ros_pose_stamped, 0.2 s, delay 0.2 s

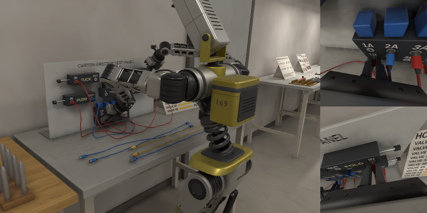R 627 -197 296, 70 1 -72, 1 -100 0, 12. L 632 111 55, 69 25 -68, 0 -94 -35, 13. Base. Camera -538 887 526, 67 -69 -27, -72 -70 2
right_pose: {position: {x: 0.6268, y: -0.1967, z: 0.2965}, orientation: {x: -0.926, y: -0.002, z: -0.377, w: 0.003}}
right_gripper: {position: 0.0121}
left_pose: {position: {x: 0.6318, y: 0.1106, z: 0.0548}, orientation: {x: -0.913, y: 0.064, z: -0.368, w: 0.164}}
left_gripper: {position: 0.0128}
base: {forward: 0.0000, left: 0.0000, turn_left: 0.000}

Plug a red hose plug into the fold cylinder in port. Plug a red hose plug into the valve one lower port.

right_pose: {position: {x: 0.6351, y: -0.1967, z: 0.2963}, orientation: {x: -0.923, y: -0.003, z: -0.385, w: 0.004}}
right_gripper: {position: 0.0005}
left_pose: {position: {x: 0.6405, y: 0.1102, z: 0.0547}, orientation: {x: -0.910, y: 0.067, z: -0.377, w: 0.162}}
left_gripper: {position: 0.0002}
base: {forward: 0.0003, left: 0.0000, turn_left: 0.000}
